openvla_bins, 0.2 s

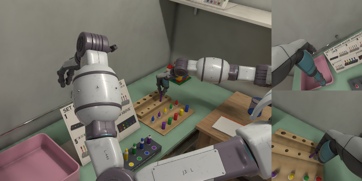R 166 5 1762, -5 84 54, -57 -47 67, 0, tips 22 42 153, 24 70 155, 9 53 90. L -225 -7 1074, -5 84 54, 77 38 -52, 119, tips 22 14 152, 30 -130 154, 6 -130 154. Base. Camera 1050, 6 -84 -54

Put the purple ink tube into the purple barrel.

129 123 124 128 128 128 0 128 130 127 129 127 128 128 128 125 128 128 128 128 128 128 255 128 128 128 128 128 128 128 128 128 128 128 128
